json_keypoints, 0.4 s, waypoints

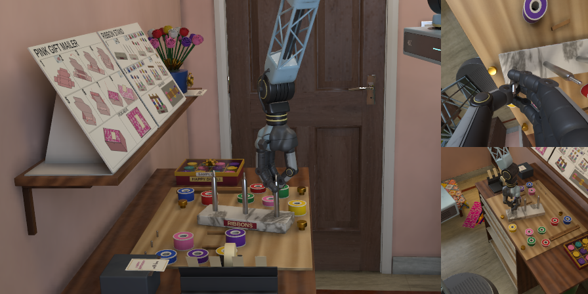R 581 48 135, -1 0 -100, 80 -59 0, 0, tips 0 -1 172, 30 -5 174, 0 16 181, -30 3 176. Camera 799 1703 680, -3 -97 -25, -100 5 -4
{"arm": {"points": [581.3, 48.0, 255.5, 572.5, 53.9, 135.5, 588.6, 42.0, 135.4], "thumb": [0.0, -0.6, 172.5], "index": [30.3, -4.7, 173.6], "middle": [0.0, 15.8, 180.5], "ring": [-30.3, 2.8, 176.2]}}

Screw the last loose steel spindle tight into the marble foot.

{"arm": {"points": [580.5, 49.1, 257.9, 562.2, 62.5, 138.0, 597.9, 36.2, 137.8], "thumb": [0.0, -26.7, 176.4], "index": [30.3, 26.3, 178.5], "middle": [0.0, 28.0, 179.6], "ring": [-30.3, 24.0, 177.9]}}
